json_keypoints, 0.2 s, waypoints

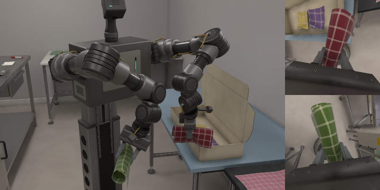R 407 -182 176, -28 -33 -90, -62 -65 44, 45. L 409 174 176, -28 34 -90, 65 -63 -44, 45. Base. Camera 1204 -712 776, -74 58 -34, 61 79 -1
{"right": {"points": [441.1, -142.2, 283.6, 427.2, -161.1, 161.6, 387.1, -203.1, 189.8]}, "left": {"points": [443.1, 133.6, 283.6, 430.3, 153.8, 161.7, 388.5, 194.2, 189.9]}, "base": [0.0, 0.0, 0.000]}

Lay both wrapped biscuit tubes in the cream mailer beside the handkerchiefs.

{"right": {"points": [441.0, -142.0, 284.0, 425.8, -162.4, 162.9, 388.4, -201.5, 189.1]}, "left": {"points": [443.0, 133.6, 283.9, 428.6, 155.4, 163.1, 390.0, 192.7, 189.2]}, "base": [0.0, 0.0, 0.026]}
